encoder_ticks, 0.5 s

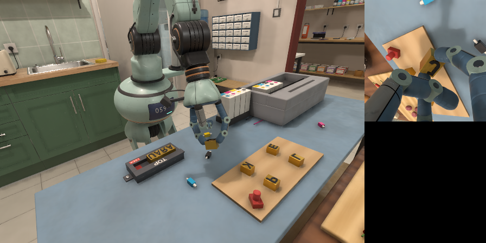R joints 13 27 113 4 12 -139, 511 -129 111, 34 -9 -93, -48 84 -26, 33, tips 0 29 102, 20 10 147, -20 10 147. Torso joints 282. Base. Camera 802 -419 371, -73 52 -45, 61 79 -7
2201,2354,3334,2097,2184,471,33,0,29,102,20,10,147,-20,10,147,282,0,0,2048

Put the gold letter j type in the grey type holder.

2383,2365,3301,2127,2417,537,18,0,28,102,3,7,141,-5,8,141,282,0,0,2048
